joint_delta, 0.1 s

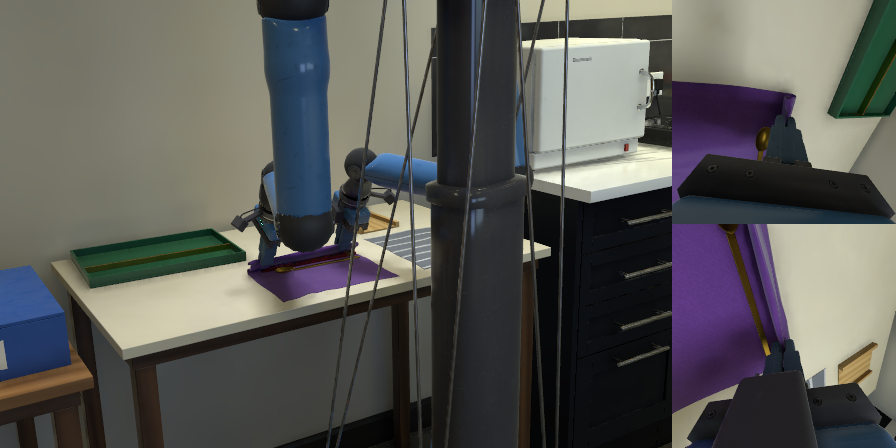R joints -22 -19 117 -16 -76 -54, 399 -147 40, 44 -10 -89, 87 -19 46, 7. L joints -30 -9 108 -8 -74 -71, 439 44 38, 44 -10 -89, 87 -18 45, 2. Torso joints 722. Base. Camera -956 1025 568, 73 -63 -26, -66 -75 -4

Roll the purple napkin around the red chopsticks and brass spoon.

R444452498432577586499 L476442515460598542498 B500500500
